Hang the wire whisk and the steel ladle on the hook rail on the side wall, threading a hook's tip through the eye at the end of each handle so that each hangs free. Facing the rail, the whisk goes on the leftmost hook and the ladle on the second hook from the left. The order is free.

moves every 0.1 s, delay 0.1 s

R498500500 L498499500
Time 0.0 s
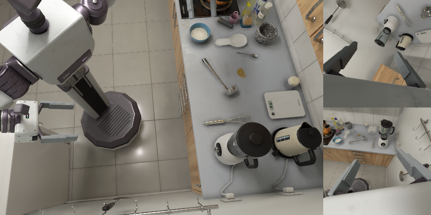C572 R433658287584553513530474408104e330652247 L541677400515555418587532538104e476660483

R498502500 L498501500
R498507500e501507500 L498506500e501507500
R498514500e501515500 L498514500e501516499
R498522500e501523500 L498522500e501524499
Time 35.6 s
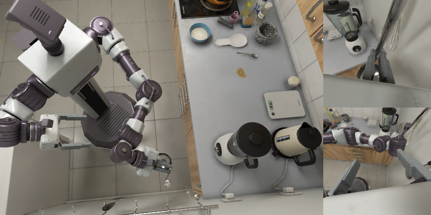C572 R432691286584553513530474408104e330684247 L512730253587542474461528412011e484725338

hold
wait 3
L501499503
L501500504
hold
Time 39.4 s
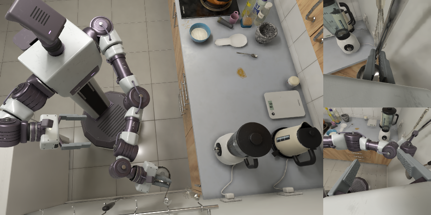C572 R432691286584553513530474408104e330684247 L511737239587543475461528412011e471722329

L501500497497507500500
L502500495496510500535
L504501493495513500500
L505501492494514500540
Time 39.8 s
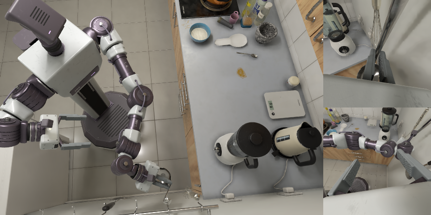C572 R432691286584553513530474408104e330684247 L511738237584541464452524415012e475724331

L506500491493515500540e520510516
L505500491493514501540e518509515
L505500492494513501540
L503500495496510501500
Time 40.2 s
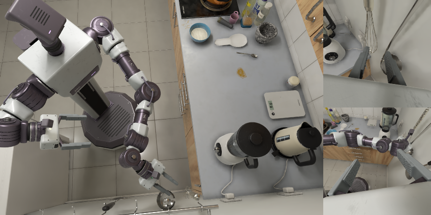C572 R432691287584553513530474408104e330684247 L513738233576538447438517424045e483728337

L498499503497506501500
L490497512
L482496522
L477495529
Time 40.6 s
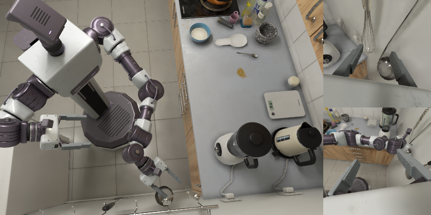C572 R432691286584553513531474408104e330684247 L512738234571537440432514428072e486731341

L478496538
L482497545
L486498547
L489498542
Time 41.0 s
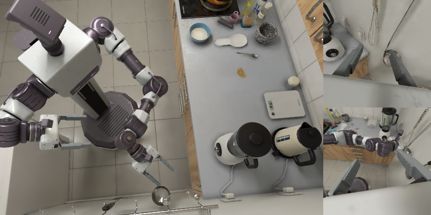C572 R432691286584553513531474408104e330684247 L504737248571537440432514428072e492736348

L492498531
L495499519
L498500509
hold
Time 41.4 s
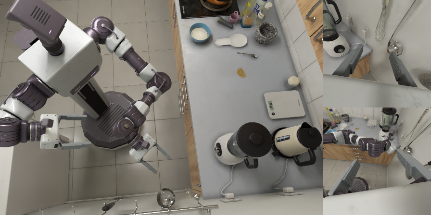C572 R432691287584553513531474408104e330684247 L501736258571537440432514428072e496739355

hold
L500499502
hold
hold
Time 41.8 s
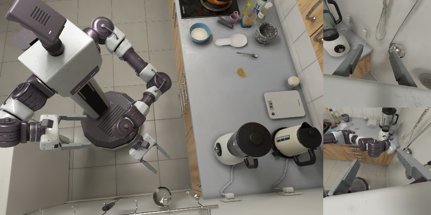C572 R432691286584553513530474408104e330684247 L501736258571537440432514428072e496739355

hold
hold
hold
hold
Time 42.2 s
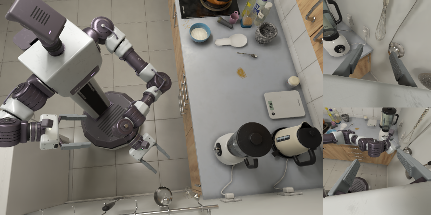C572 R432691286584553513530474408104e330684247 L501736258571537440432514428072e496739355

hold
hold
hold
hold
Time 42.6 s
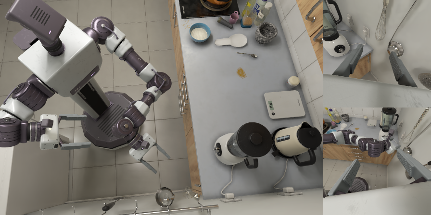C572 R432691286584553513530474408104e330684247 L501736258571537440432514428072e496739355

hold
hold
hold
hold
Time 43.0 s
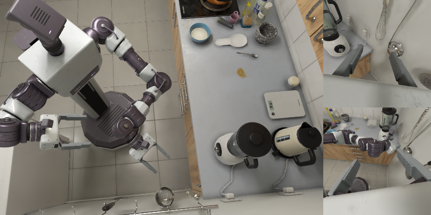C572 R432691286584553513530474408104e330684247 L501736258571537440432514428072e496739355

done
